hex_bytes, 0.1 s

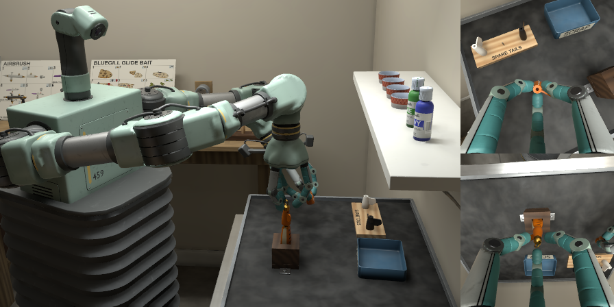R 105 514 1081, 0 100 0, 65 0 76, 26, tips 0 -21 147, 19 11 147, -18 10 147. L 175 578 1248, 51 81 -30, -9 -29 -95, 12, tips 0 15 146, 12 -7 146, -11 -6 145. Base. Camera 667, -1 35 94, 100 3 0

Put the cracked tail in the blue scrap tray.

8187D578A7DB7D77D6CB380080080080080080080080080084E87C8567FD7ED807FFF8007E67ED7E68137E68268137E6800800800
